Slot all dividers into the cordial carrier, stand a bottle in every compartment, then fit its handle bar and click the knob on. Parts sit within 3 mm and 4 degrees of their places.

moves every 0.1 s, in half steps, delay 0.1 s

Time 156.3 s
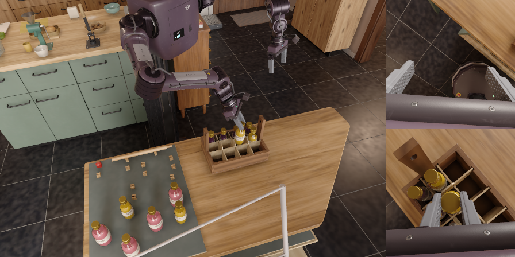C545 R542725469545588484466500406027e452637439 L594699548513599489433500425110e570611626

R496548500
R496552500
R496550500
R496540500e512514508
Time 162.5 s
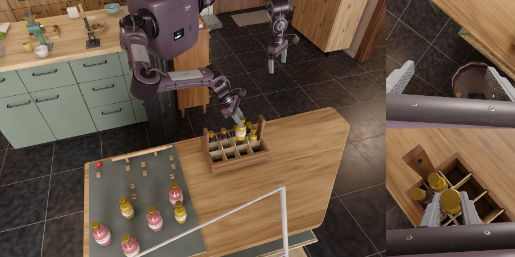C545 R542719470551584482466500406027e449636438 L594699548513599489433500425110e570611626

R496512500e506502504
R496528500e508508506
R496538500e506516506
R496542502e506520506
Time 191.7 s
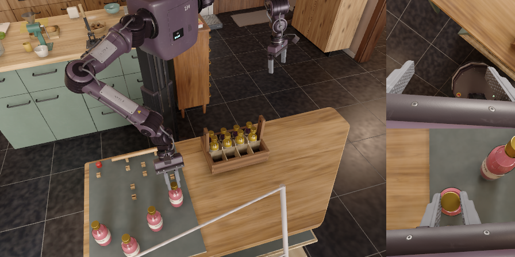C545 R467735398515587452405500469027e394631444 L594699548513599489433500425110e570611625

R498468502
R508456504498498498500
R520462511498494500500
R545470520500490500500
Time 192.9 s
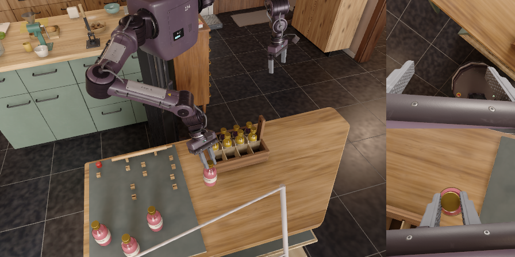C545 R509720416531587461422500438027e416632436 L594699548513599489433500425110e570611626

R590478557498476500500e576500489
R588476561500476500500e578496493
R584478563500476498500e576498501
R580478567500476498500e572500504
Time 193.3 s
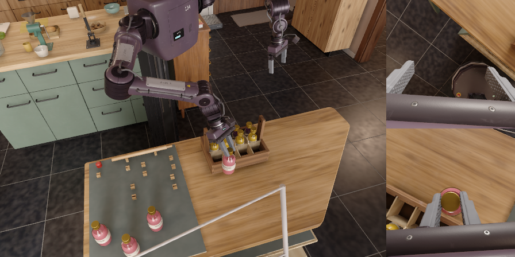C545 R526716427537587466433500426027e428632435 L594699548513599489433500425110e570611625

R578478569500476498500e576498509
R577478571500476500500
R575478573500478500500
R573480574500478498500
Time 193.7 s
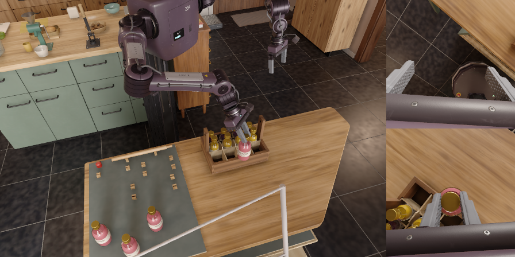C545 R546712445543587474449500414027e448631437 L594699548513599489433500425110e570611626

R571484576500476498500
R560492566500478498500
R544502549500484498500
R523512527500492500500
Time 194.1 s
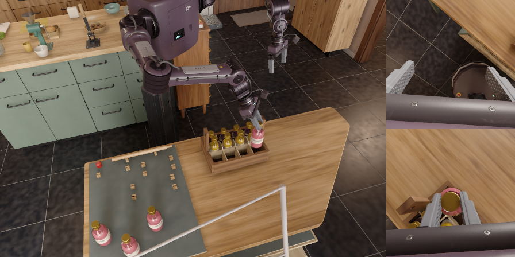C545 R560711459547586481463500407027e461632442 L594699548513599489433500425110e570611626

R506512510
R496508500
R494502498
hold
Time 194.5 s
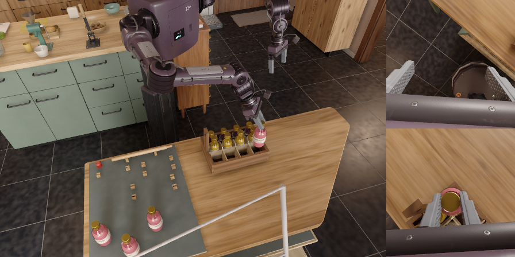C545 R562714460547587482464500407027e462633443 L594699548513599489433500425110e570611626

hold
hold
R496512502
R494526502
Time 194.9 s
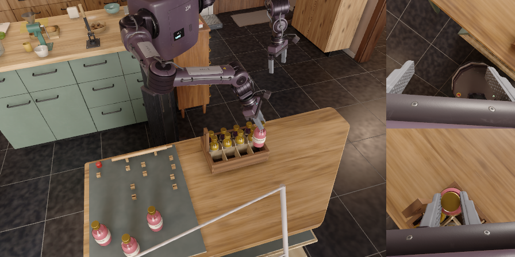C545 R562715460547587482464500407027e462634443 L594699548513599489433500425110e570611626

R492538500
R496540498
R496548500
R496550500
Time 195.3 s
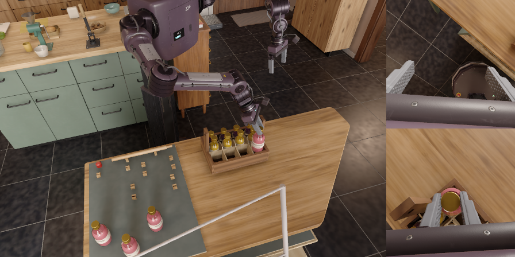C545 R562725460547586482464500407027e463639444 L594699548513599489433500425110e570611626

R494548502
R496538500
R496520500
hold
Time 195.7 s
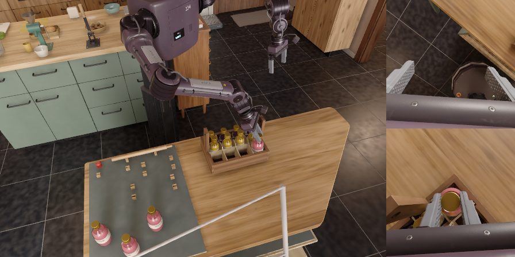C545 R561734460547586482464500407027e464643445 L594699548513599489433500425110e570611626

R496498500
hold
R496500500500498500515
hold
hold
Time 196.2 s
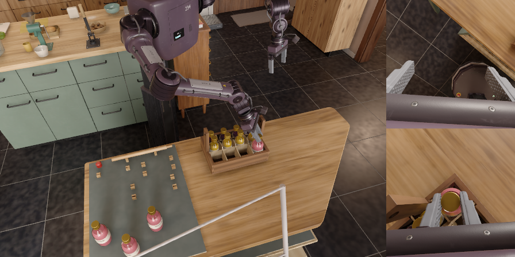C545 R561734460547587482465500406032e464643446 L594699548513599489433500425110e570611626

hold
R496494500
R496470500
R496444500500502500500e500470492
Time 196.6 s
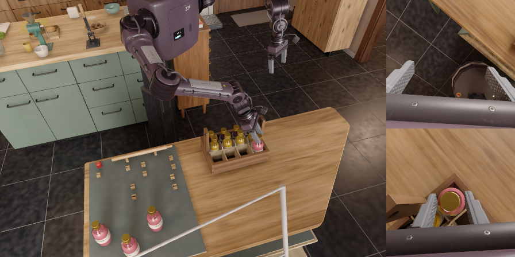C545 R561732460547587482465500406042e463642445 L594699548513599489433500425110e570611626

R488426492500504500500
R475424483500506500500
R449446464500512500500
R424472443500520500500
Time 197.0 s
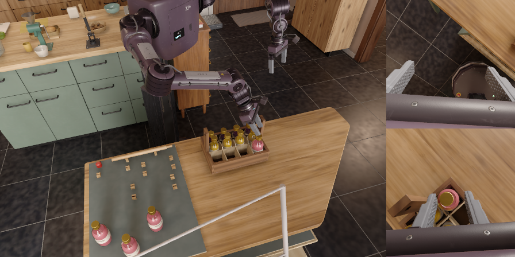C545 R558718457546586480461500408042e460636442 L594699548513599489433500425110e570611626

R412492433502524500500
R410502431500524500500
R410506431500524500500
R412506433500524500500e430490490
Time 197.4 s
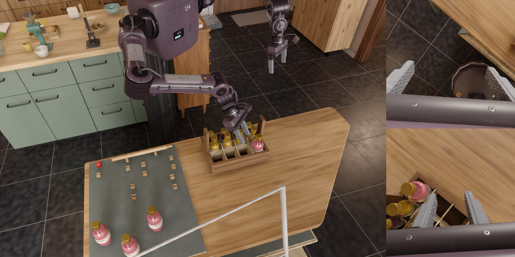C545 R537717440542586472444500417042e439634436 L594699548513599489433500425110e570611626

R412506433500524502500
R412504433500524500500
R410504433500524500500
R408504433500524500500
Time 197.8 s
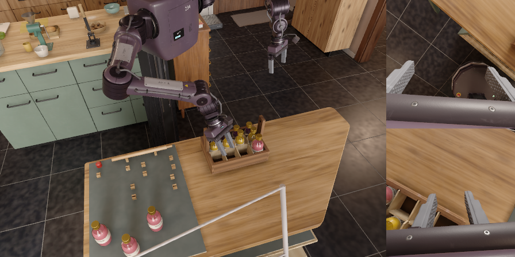C545 R520718427537587466431500428042e427632435 L594699548513599489433500425110e570611626

R410504433500524500500
R410506433500524500500
R410506433498524500500
R410504435498524502500
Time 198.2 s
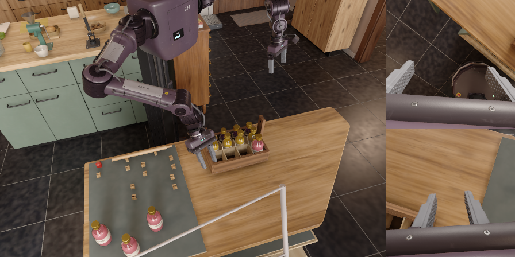C545 R498720410529586459418500443042e407631439 L594699548513599489433500425110e570611625

R412504435500524502500
R412504435500524500500
R410504435500524500500
R410504435500524500500
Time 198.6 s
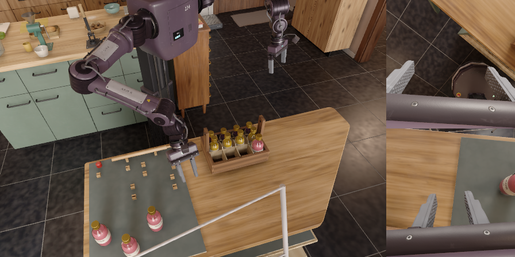C545 R478721395520587454409500459042e396629443 L594699548513599489433500425110e570611625

R410504435500524500500
R410504435500524500500
R412504437498524500500
R416502439498524500500
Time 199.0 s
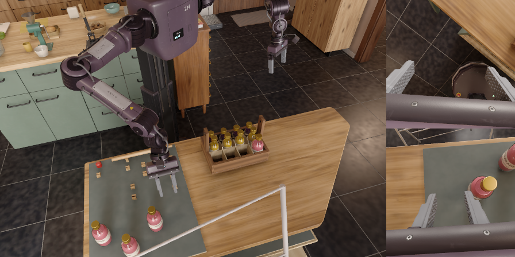C545 R459722380511587451403500477042e390628446 L594699548513599489433500425110e570611625

R430500450500520500500
R449500466500514500500
R471500483
hold
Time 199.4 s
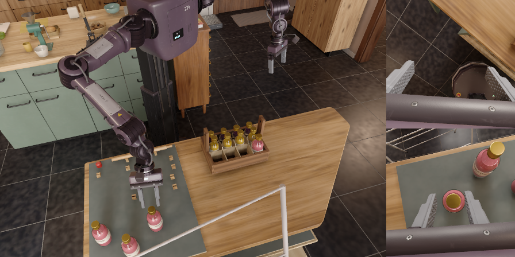C545 R448723372506587451401500488042e389628447 L594699548513599489433500425110e570611625

hold
hold
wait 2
R502496504
hold
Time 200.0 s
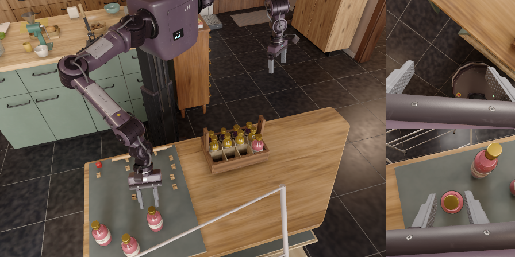C545 R447723372506587450401500487042e389628447 L594699548513599489433500425110e570611625

hold
R500498504
hold
R498502504500502500500
R498524504
